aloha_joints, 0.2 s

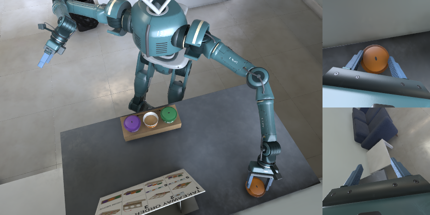R joints 96 87 -73 136 -126 89 -65, 432 -398 331, 73 -36 -58, -68 -47 -57, 80. L joints 85 74 -117 51 -56 30 -21, 502 701 55, 57 16 -81, 28 -96 0, 71. Torso joints 385. Base. Camera 831 368 1080, -45 -20 -87, -40 92 0
[1.488, 1.298, -2.043, 0.884, -0.972, 0.531, -0.374, 0.65, 1.669, 1.519, -1.282, 2.379, -2.202, 1.547, -1.139, 0.73, 0.385, 0.000, 0.000, 0.000]

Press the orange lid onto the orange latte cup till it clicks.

[1.539, 1.293, -2.115, 0.886, -0.936, 0.527, -0.385, 0.64, 1.669, 1.519, -1.282, 2.379, -2.202, 1.547, -1.139, 0.73, 0.385, 0.000, 0.000, 0.000]
